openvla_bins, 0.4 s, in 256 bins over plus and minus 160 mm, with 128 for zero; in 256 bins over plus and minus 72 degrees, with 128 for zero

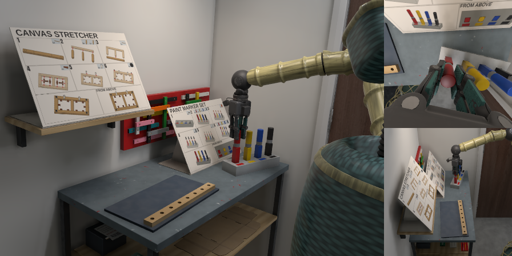R 196 27 1513, -4 97 25, 84 -10 53, 24. Base. Camera 1368, 5 -97 -25

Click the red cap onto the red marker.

128 130 129 128 128 128 30 128 128 128
